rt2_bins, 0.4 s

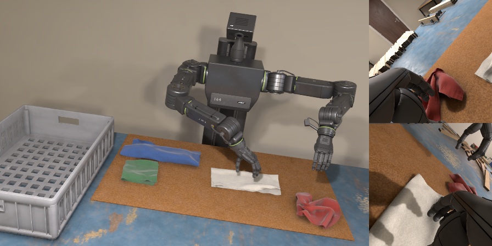R 560 83 45, 0 -1 -100, 9 100 -1, 52, tips 13 7 105, 18 71 105, 3 72 105, -11 72 102, -23 73 92. L 564 335 120, 7 -2 -100, -97 21 -7, 41, tips 13 -13 104, 18 -66 106, 3 -66 105, -11 -66 102, -23 -67 92. Base. Camera 1856 -92 807, -91 -6 -41, -11 99 10

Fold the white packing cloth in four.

0 126 130 108 128 128 134 91 128 128 128 128 128 128 128 128 128 128 128 128 128 128 128 126 137 132 128 127 129 127 128 128 128 128 128 128 128 128 128 128 128 128 128 128 128 128 128 128
